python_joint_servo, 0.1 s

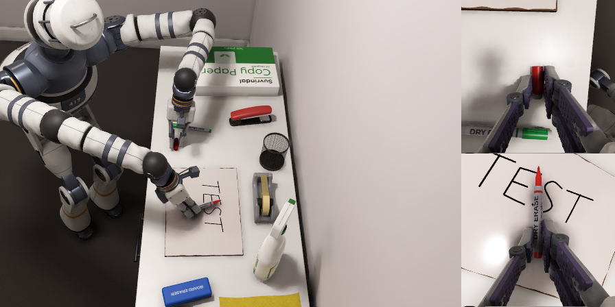R joints 131 -6 39 35 -26 -57 132, 634 6 31, 29 30 -91, 92 -35 18, 11. L joints -49 130 -102 113 104 73 17, 417 149 23, 9 -24 -97, -69 -71 11, 16. Torso joints 380. Camera 1134 -505 1236, -37 49 -79, 72 69 9
right.servo_j([2.292, -0.110, 0.680, 0.609, -0.446, -1.004, 2.306])
right.gripper.move(0.011)
left.servo_j([-0.860, 2.265, -1.778, 1.964, 1.820, 1.277, 0.298])
left.gripper.move(0.016)
torso.move(0.380)

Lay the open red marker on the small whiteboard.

right.servo_j([2.289, -0.107, 0.679, 0.616, -0.446, -0.992, 2.306])
right.gripper.move(0.036)
left.servo_j([-0.862, 2.264, -1.780, 1.967, 1.812, 1.272, 0.299])
left.gripper.move(0.036)
